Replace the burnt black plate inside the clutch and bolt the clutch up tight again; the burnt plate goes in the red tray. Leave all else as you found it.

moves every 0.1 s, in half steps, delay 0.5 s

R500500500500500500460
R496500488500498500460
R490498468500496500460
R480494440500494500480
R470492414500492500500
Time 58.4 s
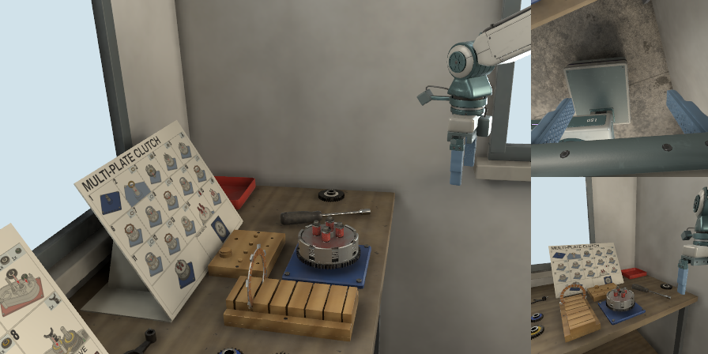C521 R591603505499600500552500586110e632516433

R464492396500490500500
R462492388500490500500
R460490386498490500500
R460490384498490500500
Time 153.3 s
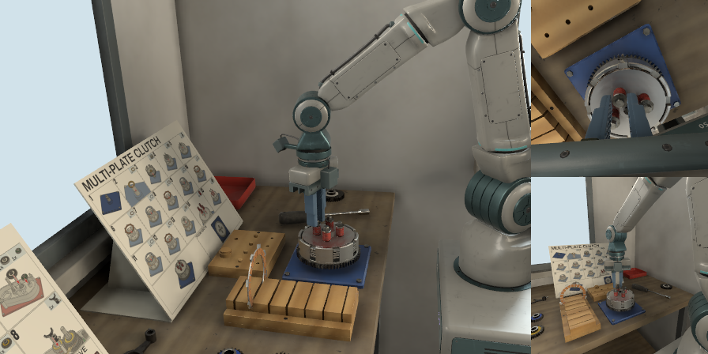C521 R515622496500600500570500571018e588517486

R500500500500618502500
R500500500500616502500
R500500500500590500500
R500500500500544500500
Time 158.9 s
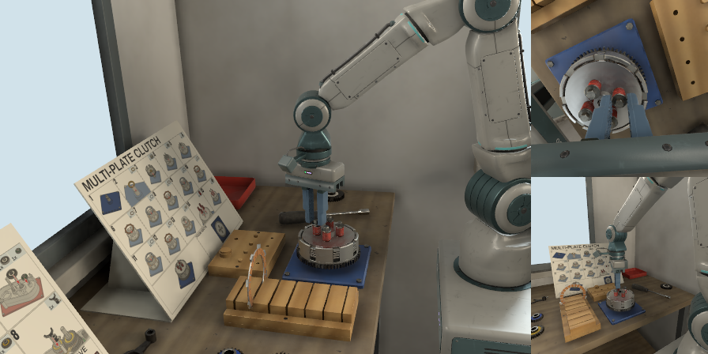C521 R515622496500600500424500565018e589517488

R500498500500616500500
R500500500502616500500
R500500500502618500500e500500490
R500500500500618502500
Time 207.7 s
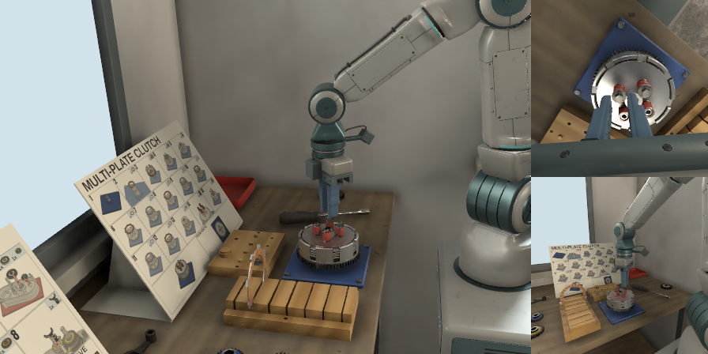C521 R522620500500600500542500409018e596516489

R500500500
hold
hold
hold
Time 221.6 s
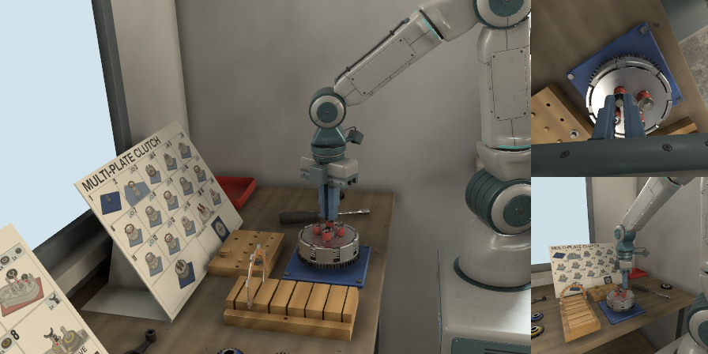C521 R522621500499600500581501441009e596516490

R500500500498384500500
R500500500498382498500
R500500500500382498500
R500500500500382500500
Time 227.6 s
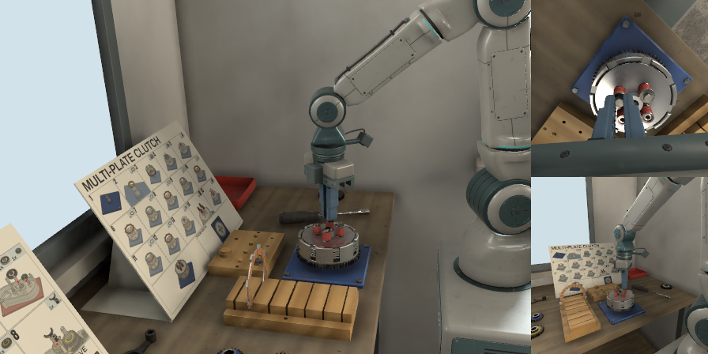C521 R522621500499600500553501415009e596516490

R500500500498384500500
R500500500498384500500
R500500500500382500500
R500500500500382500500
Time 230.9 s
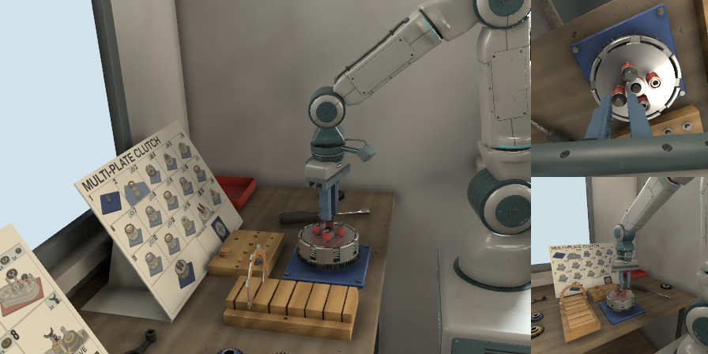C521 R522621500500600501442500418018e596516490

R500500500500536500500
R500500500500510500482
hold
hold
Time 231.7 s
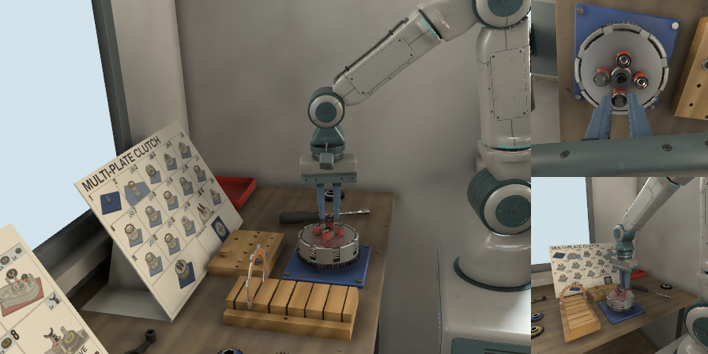C521 R522621500500600501400500504016e596516490

R500500500500396500500
R500500500500418500500
R500500500500460500500
hold
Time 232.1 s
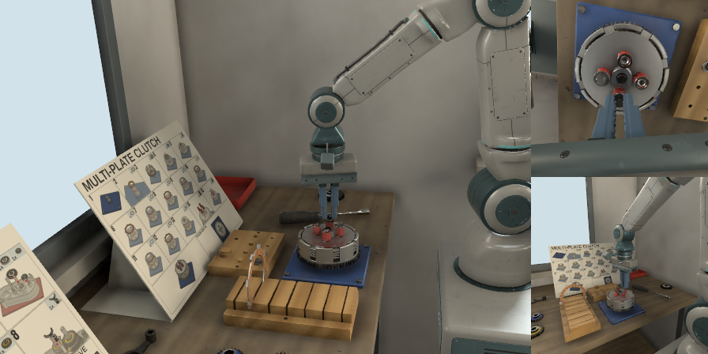C521 R522621500500600501400500497009e596516490

hold
R500498500
R500494500
R500492500
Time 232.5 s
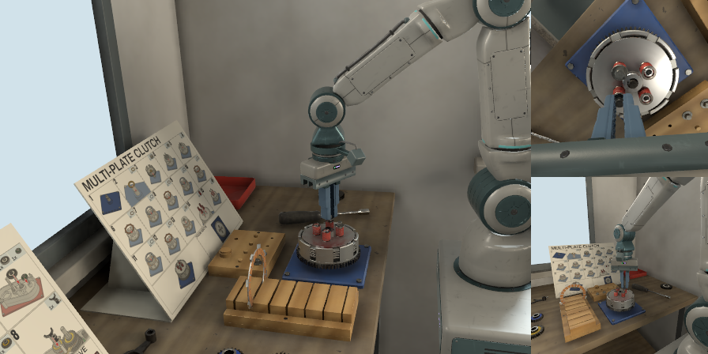C521 R522621500500600501424500435009e596516490

hold
R500498500
hold
hold
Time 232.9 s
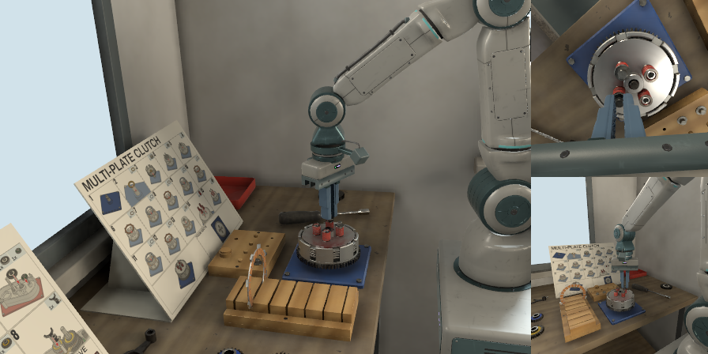C521 R522621500500600501427500432009e596516490

R500480502500512500500
R496464502500530500500
R488466508500562500500
R474480514500590500500
R458502522500602500500
R450520528500606500500
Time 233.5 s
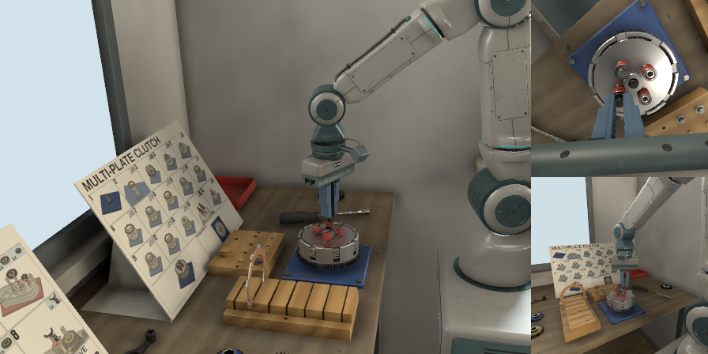C521 R522620500500600501426501433009e597516490

R444528530500606500500e430512502
R444528530502606500500
R442530528502606500500
R442530532502608500500
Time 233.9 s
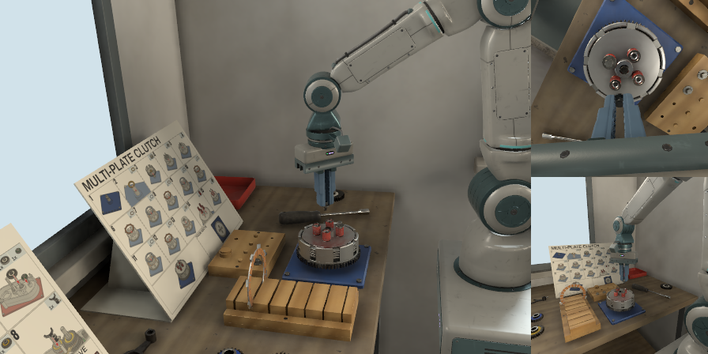C521 R519614502500600501405500469009e597516490

R444528532502608502500
R446530528502606502500
R458538522500604502500
R470546516500596500500
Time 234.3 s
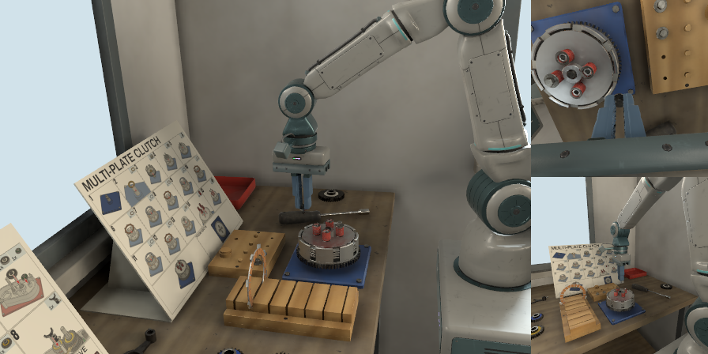C521 R508618508501600500411501546009e582519491

R486544508500560500500
R496536502
R502518502
R502506500
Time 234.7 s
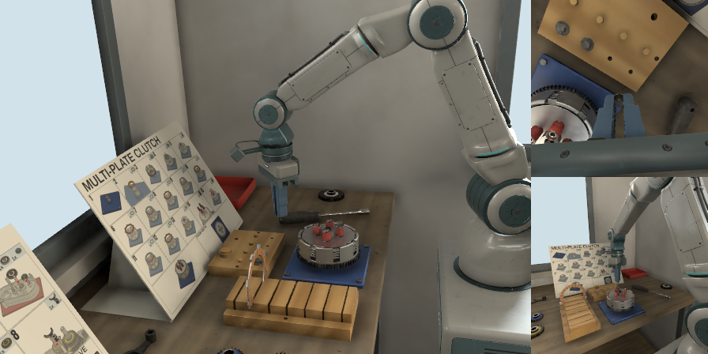C521 R495625514501600500471500596009e568524491

hold
hold
hold
R500500500
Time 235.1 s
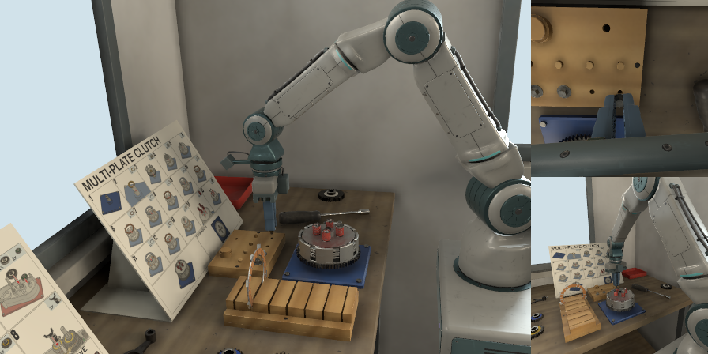C521 R491634516501600499517501599009e559528490

R498502500
R498506500
R500510500
R500510500
R500510500
R500510500e494504492
R502510500
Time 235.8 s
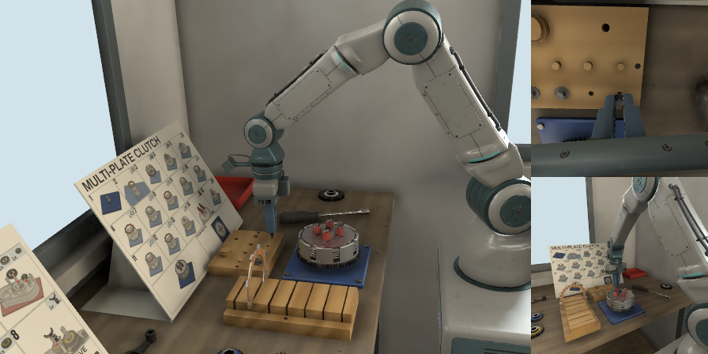C521 R491635516501600499516501599009e559528490

R500506500
R500502502500502502500
hold
R500500500
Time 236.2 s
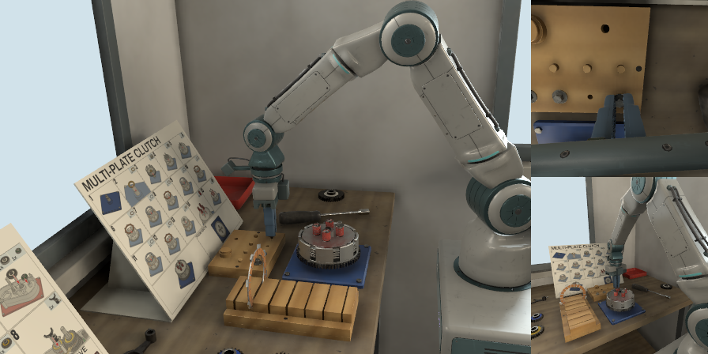C521 R491637516501600499516501599009e558529490

R500500500500500500510
R500500500500500500509
hold
hold
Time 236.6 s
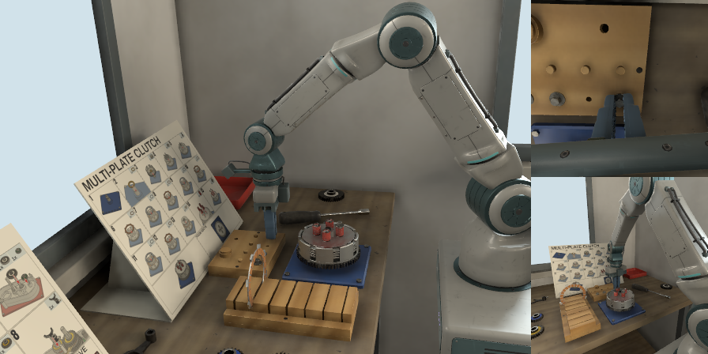C521 R491639516500600499517501599009e557530489

hold
hold
R502478498500518500500
R508456494500544500500
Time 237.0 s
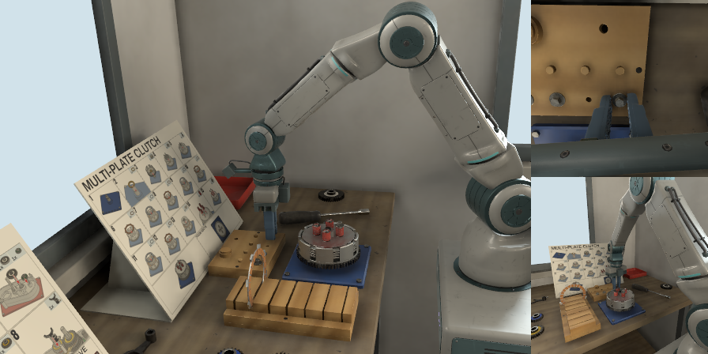C521 R491639516500600499517501599018e557530489

R524446482502574500500
R542450472502598500500
R558456462500610500500
R566462458500614500500
R566466456500610500500
R562468456500606500500
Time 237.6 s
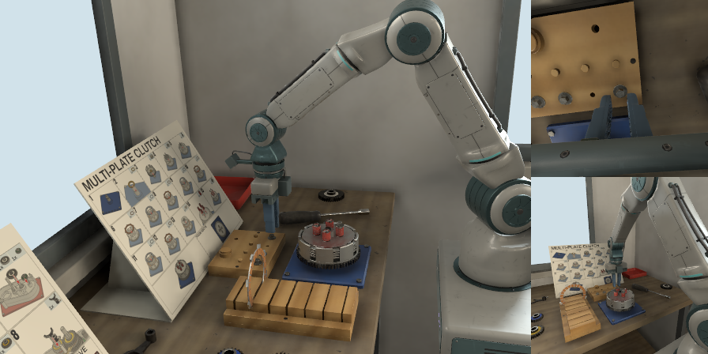C521 R492633515500600499539501592018e560528488

R562468458500604500500
R560468460500602500500
R558472462500602500500
R556482464500602500500
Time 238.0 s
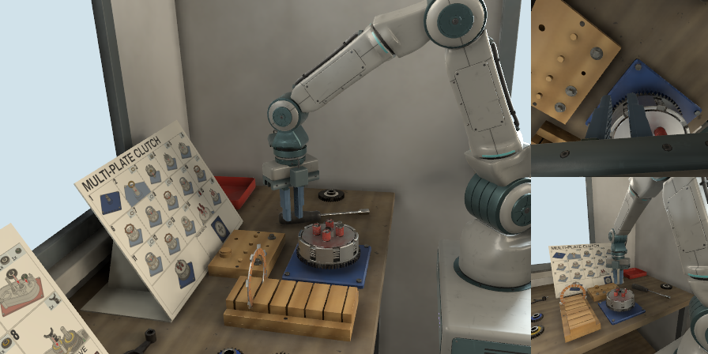C521 R505624507499600500594501535018e574521483

R544496470500596500500
R526512482500578500500
R510520492500552498500
R502514498500524498500
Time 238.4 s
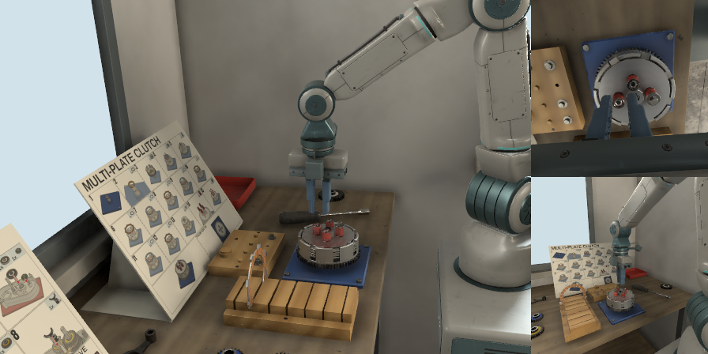C521 R518617498499600500592501461018e593517488

hold
hold
R500508500
R500516500500502500500
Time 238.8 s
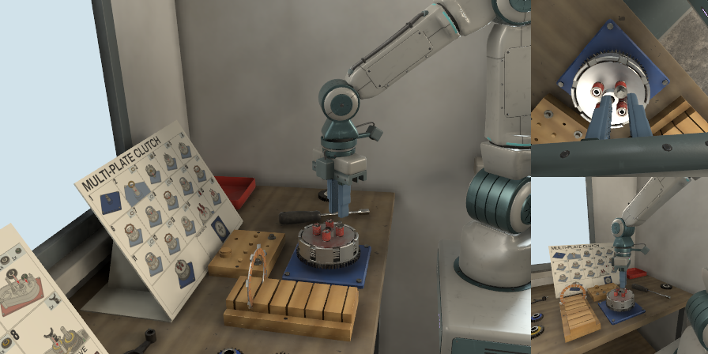C521 R527617493499600501551501414018e604516493

R500518500
R500514500
R500508500
hold
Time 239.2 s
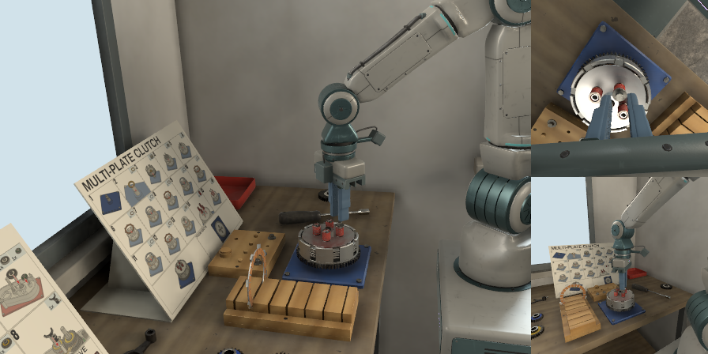C521 R527619493500600500546500411018e602516492

hold
R500500500500500502482
hold
hold
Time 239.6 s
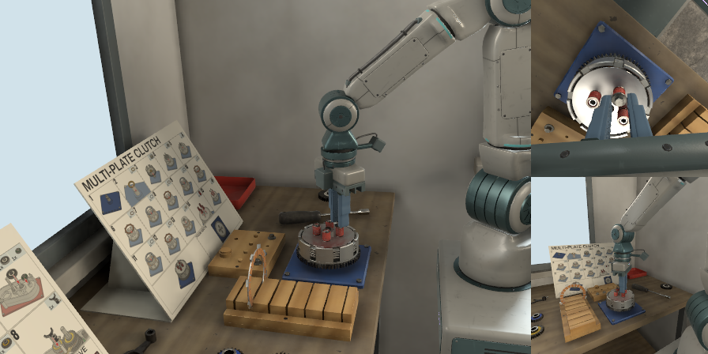C521 R527622493500600501545500411018e600516491

hold
hold
hold
R502500500500450498500
R502498500498400498500
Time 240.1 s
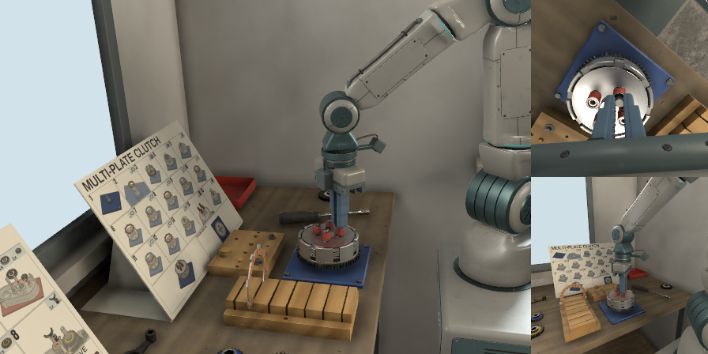C521 R526622493499600500545501411009e601516491

R500498500498382498500
R500500500500380500500
R500500500500380500500
R500498500500380498500
R500498500500380498500
R500500500498380498500
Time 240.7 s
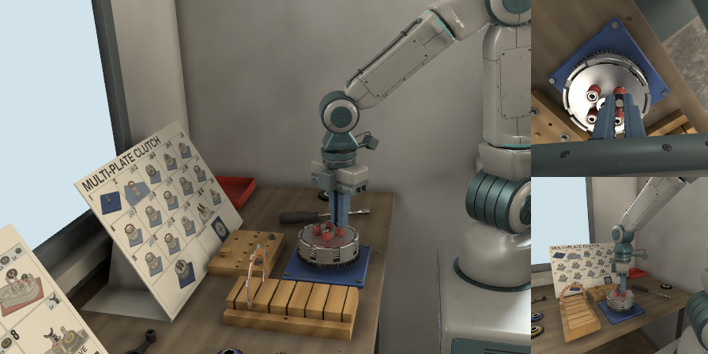C521 R526622493499600500573500432009e601516491

R500500500498380500500
R500498500500378500500
R500498500500378500500
R500498500500380498500
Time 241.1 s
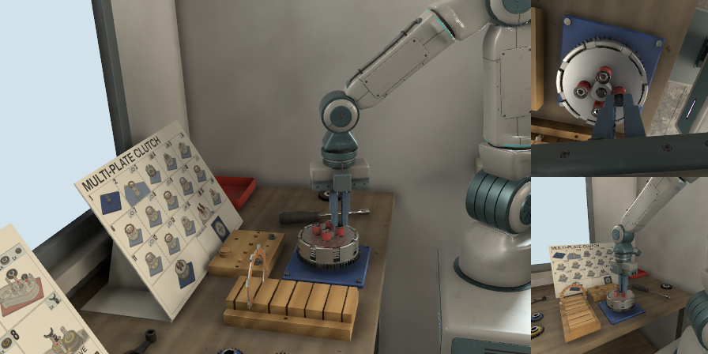C521 R527622493500600500599500515009e600516491

R500498500500380500500
R500498498500380500500
R500498498500380500500
R500498500500380498500
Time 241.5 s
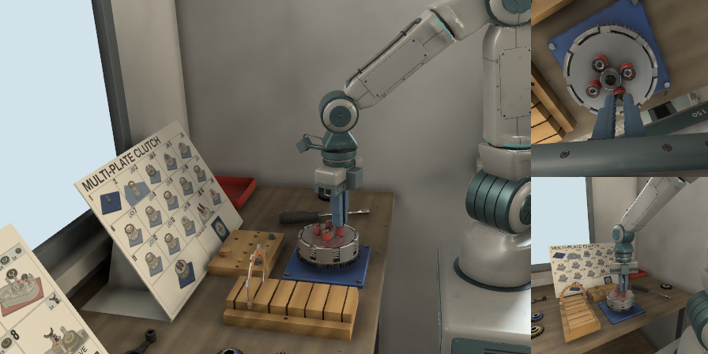C521 R527622493500600500550500587009e600516491

R500498500500380498500e500500508
R500498500500380498500
R500500498498372500500
R500498500498376500500
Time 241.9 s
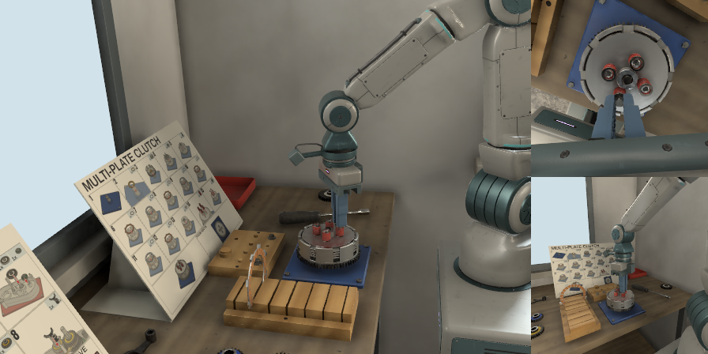C521 R527622493500600500464500593009e600516491

R500498500500380500500
R500498500500380498500
R502498500500380498500
R502498500500388500500
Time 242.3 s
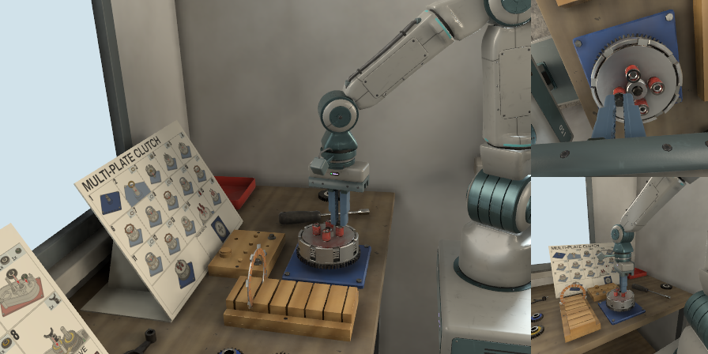C521 R527622493500600501405500531009e600516492

R502498500500428500500
hold
hold
hold
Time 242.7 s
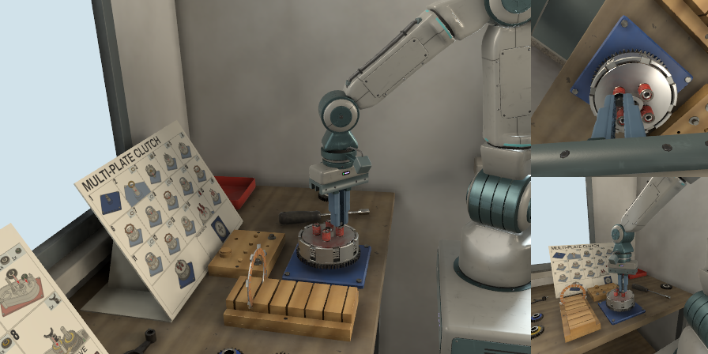C521 R526622493500600500417500444009e600516492

R500500500500500500500
hold
hold
hold
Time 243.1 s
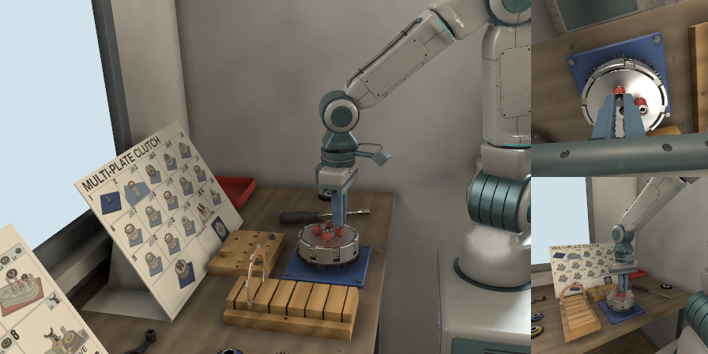C521 R526622493500600501458500409009e601516493

R500500500500500500510
R500500500500500500509
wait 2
R500500500500518500500
R502498500500562500500
R502498500500600500500
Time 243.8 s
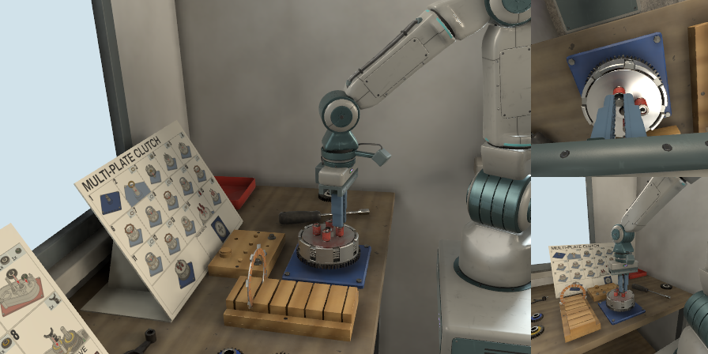C521 R526622493499600500458500409019e601516493

R500500500500616500500
R500500500500618500500
R500500500500616500500
R500500500502616500500
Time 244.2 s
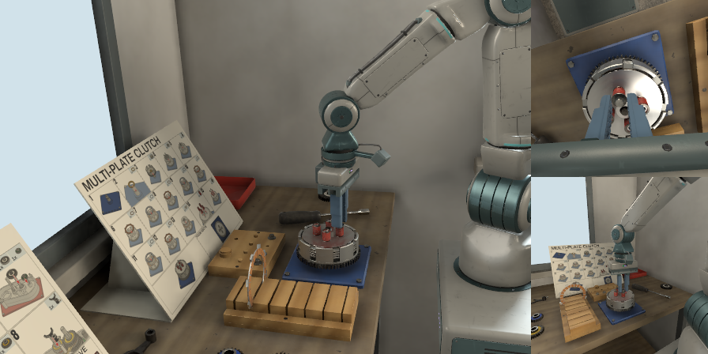C521 R527622493500600500448500415018e601516493

R500500500502618500500
R500500500500616500500
R500500500500616502500
R500500500500618500500
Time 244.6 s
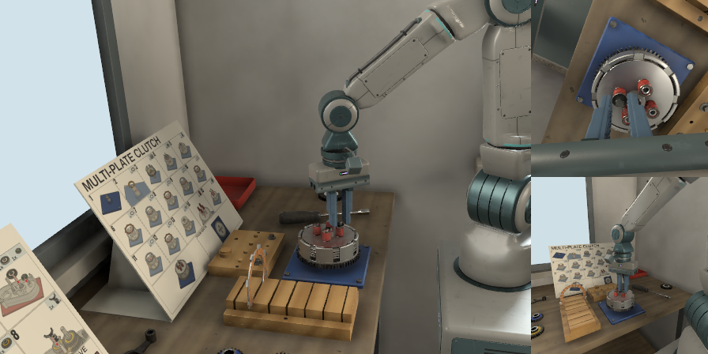C521 R527622493500600500402500483018e601516492

R500500500500618500500
R500500500500616500500
R500500500500616500500
R500500500500616500500
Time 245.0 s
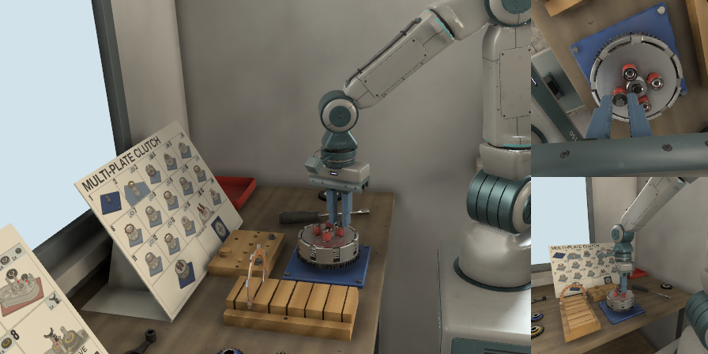C521 R527622493500600500423500564018e600516491

R500500500502618500500
R500498500502618502500
R500498500500616502500
R500500500500616502500
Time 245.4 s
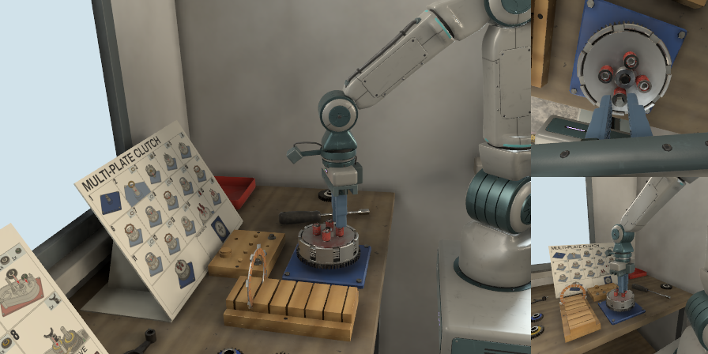C521 R527622493500600500500500600018e600516491

R500502500500618500500
R500500500500618500500
R500500500500616500500
R500500500500616500500
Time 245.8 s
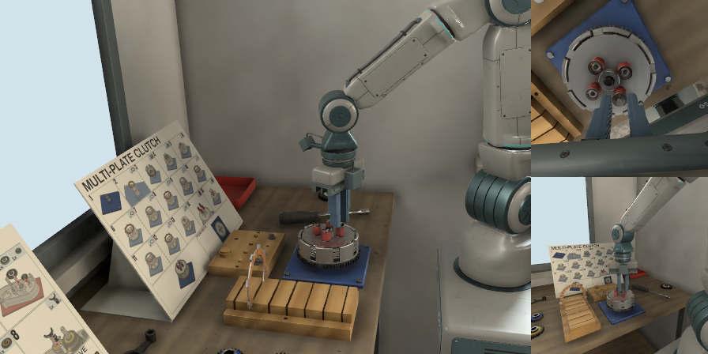C521 R527622493500600500577500564018e600516491

R500500500500618502500
R500500502502600502500
R500500500500554500500
R500500500500516500482
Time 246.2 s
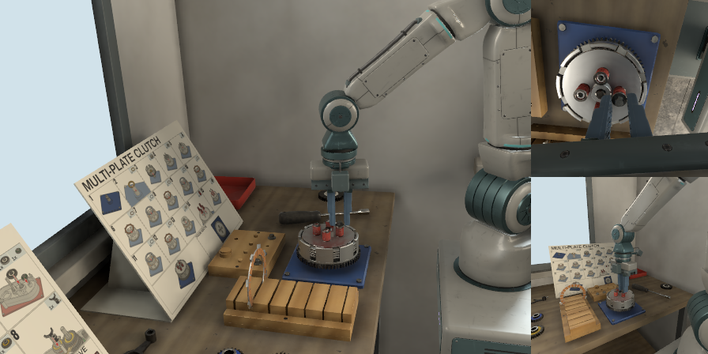C521 R527622493500600500598500483018e600516491

hold
hold
hold
R502498500500482500500
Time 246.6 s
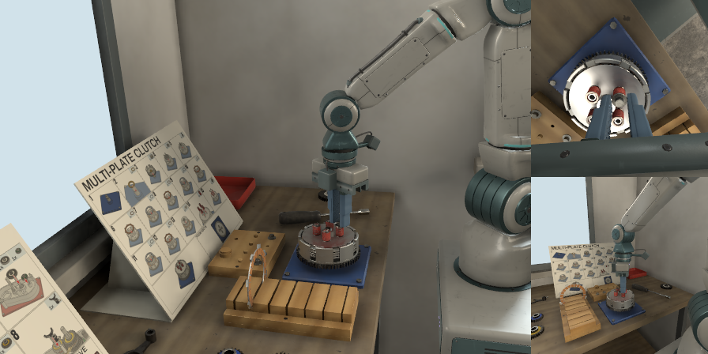C521 R527622493499600500559501420018e601516491

R502498500500438498500
R502498500500400498500
R502498500500384500500
R500498500500382500500
R500498500500382498500
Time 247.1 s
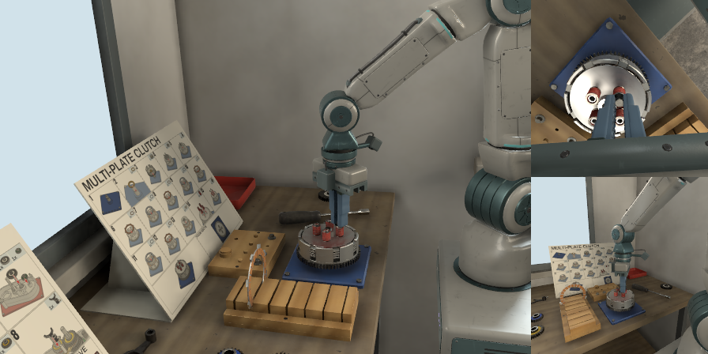C521 R526622493499600500557501418009e601516491

R500498500500382498500
R500498500500384498500
R500498500500384498500
R500498500498382498500
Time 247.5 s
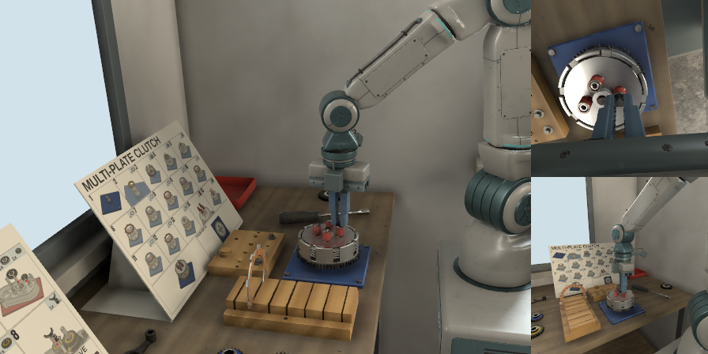C521 R527622493499600500595501468009e601516491

R500500500498382500500
R502500500500384500500e502500508
R500498500500384500500
R500498500500376498500
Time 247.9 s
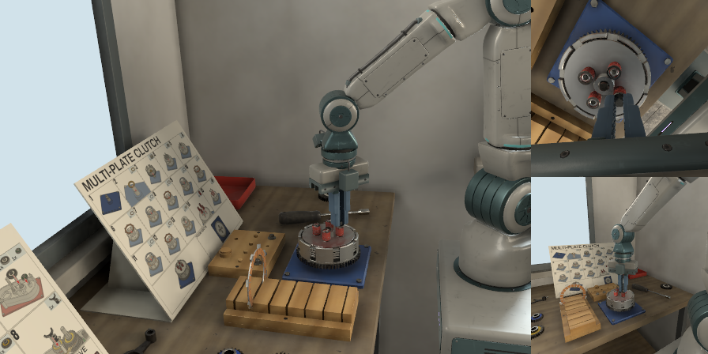C521 R527622493500600500586500552009e600516491

R500498500500380498500
R500498500500384500500
R500498500500382500500
R500498500500382500500
